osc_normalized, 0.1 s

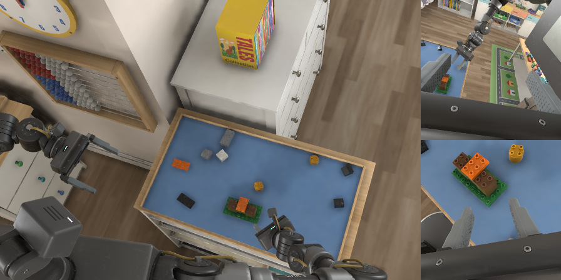R 364 -345 102, 48 44 -76, 67 -74 0, 52. L 347 57 527, -27 -92 -28, -96 25 11, 110. Camera -5 -452 1615, 38 20 -90, 16 -98 -15

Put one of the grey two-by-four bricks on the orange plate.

[-0.044, -0.064, -0.031, -0.005, 0.004, -0.114, 0.05, 0.000, 0.000, 0.000, 0.000, 0.000, 0.000, -1.00]
